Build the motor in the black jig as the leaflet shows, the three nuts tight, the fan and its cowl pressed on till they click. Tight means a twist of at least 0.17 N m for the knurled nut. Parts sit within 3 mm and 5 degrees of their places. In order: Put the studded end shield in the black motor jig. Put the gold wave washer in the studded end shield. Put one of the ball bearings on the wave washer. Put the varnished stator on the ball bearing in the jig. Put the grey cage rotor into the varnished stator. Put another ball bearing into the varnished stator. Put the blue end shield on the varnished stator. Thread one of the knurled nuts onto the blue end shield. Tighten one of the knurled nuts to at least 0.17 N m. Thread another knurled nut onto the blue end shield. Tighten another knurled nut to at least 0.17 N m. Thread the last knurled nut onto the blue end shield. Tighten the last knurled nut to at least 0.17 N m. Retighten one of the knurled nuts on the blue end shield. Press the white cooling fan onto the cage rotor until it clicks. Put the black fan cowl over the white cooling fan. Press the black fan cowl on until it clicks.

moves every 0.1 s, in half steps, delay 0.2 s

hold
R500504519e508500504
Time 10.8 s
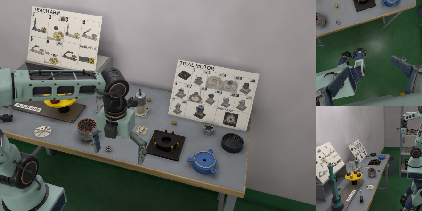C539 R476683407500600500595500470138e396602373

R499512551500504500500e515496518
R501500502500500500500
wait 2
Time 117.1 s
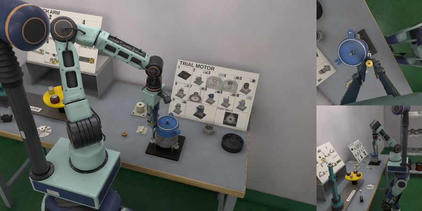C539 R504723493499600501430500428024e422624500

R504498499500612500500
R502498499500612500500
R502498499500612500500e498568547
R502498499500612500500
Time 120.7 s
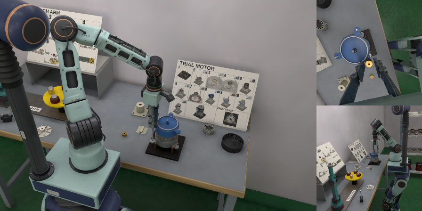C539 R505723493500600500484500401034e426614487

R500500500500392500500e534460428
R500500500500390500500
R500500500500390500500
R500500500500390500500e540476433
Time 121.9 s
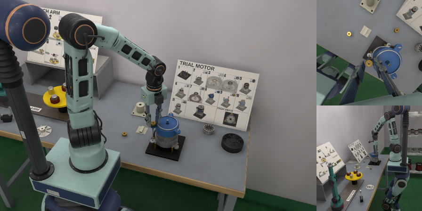C539 R505722493500600500574500567034e447600453

hold
R500500500
R500500500500500500480
hold
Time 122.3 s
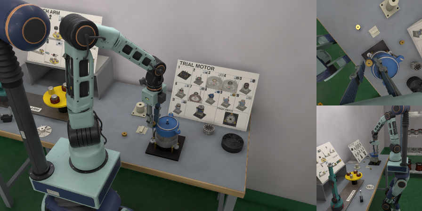C539 R505722493500600500560500580034e447600453

hold
hold
hold
hold
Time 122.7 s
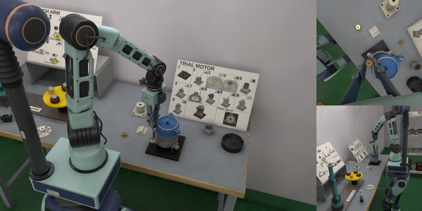C539 R505722493500600500560500580024e447600453

R500500500500508500500
R500500500500548500500e494500506
R500500500500590500500
R500500500500608500500e487502517
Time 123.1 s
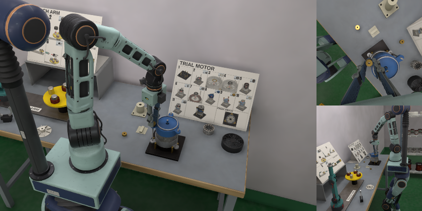C539 R505722493500600500571500570024e447600453

R501500502500612500500
R501500502500612500500e476506534
R501500502500612500500
R503500501500612500500e459516559
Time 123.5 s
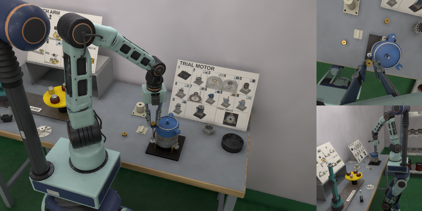C539 R504722493500600500600500496024e443600458

R503500501500612500500
R503500501500612500500
R502500499500612500500
R504500499499612498500e456542584
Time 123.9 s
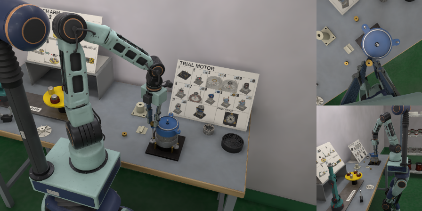C539 R504723493499600501556501417024e435604471

R504500499497614499500
R504500499498612501500
R504498499500612500500
R504498499499612498500
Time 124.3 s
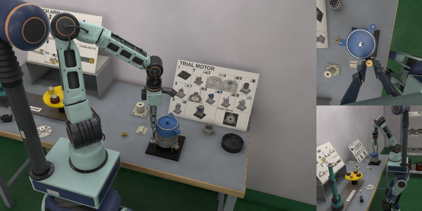C539 R504723493499600501485501401024e426614487

R504498499497612499500e473566573
R504498499497612499500
R504498499497610499500
R503498497500614500500
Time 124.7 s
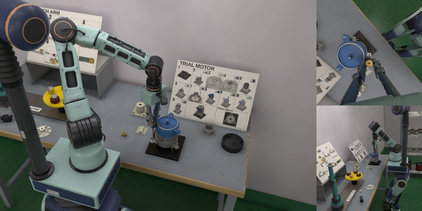C539 R504723493500600500417500444024e421626501

R503498497500612500500e496568554
R503498497500612500500
R501498497500612500500
R501498497500612500500
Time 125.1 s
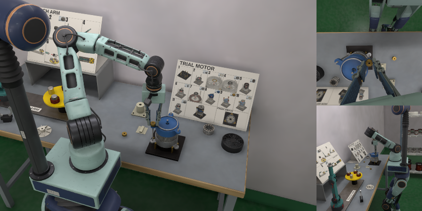C539 R504723493500600501403500524024e420640512

R502498499500612500500e507566538
R502498499500612500500
R502498499500610500500
R502498499500610500500e514560527
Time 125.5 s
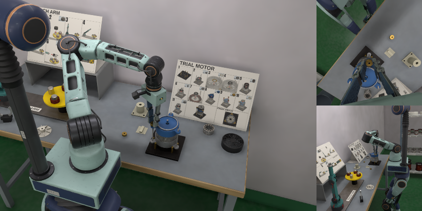C539 R504723493500600500454500589024e421653520

R500498500500606500500
R500498500500566500500
R500498500500524500500
hold
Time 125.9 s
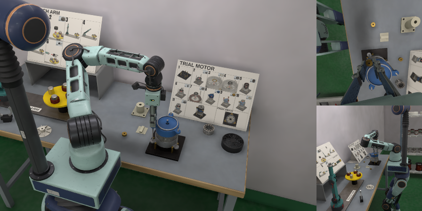C539 R504723493500600500520500598024e423663524

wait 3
R500496500
hold
hold
R500496500500500500510
hold
R500496500
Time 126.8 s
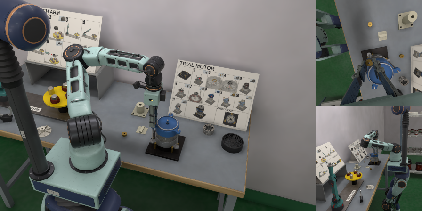C539 R504723493500600500522500598025e423663524

hold
R500500500500476500500
R500500500500430500500
R499500498498398501500e491452480
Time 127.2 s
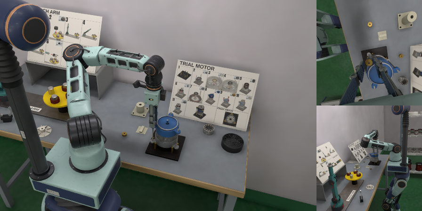C539 R505722493500600500516500599034e423662524

R500500500498390501500
R500500500498388501500e491448474
R500500500500388500500
R500500500499388498500
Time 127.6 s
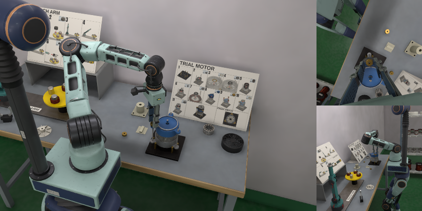C539 R505722493500600500441500581034e421651519

R500500500499390498500e494444466
R500500500500388500500
R500500500498388501500
R500500500499388498500e500442451
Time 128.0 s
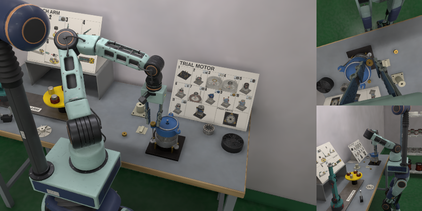C539 R505723493500600500401500510034e420637511

R500500500499388498500
R499500498500388500500
R500500500500388500500
R500500500499390498500e517448441
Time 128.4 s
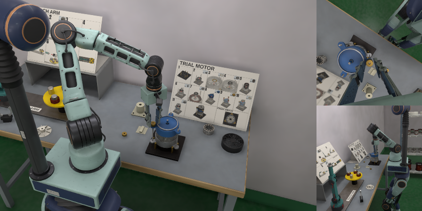C539 R504723493500600500427500432034e422624499

R500500500499390498500
R500492500498412501500
R500478500498458501500
R493470505500482500500
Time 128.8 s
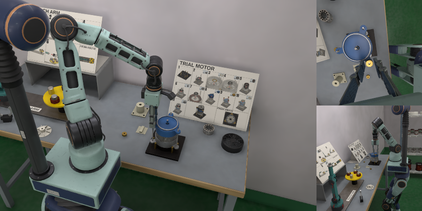C539 R505722493500600500494500400034e426613486

R483468510500486500500
R470482517500480500503
R456504526500476500503
R447522530500472500500
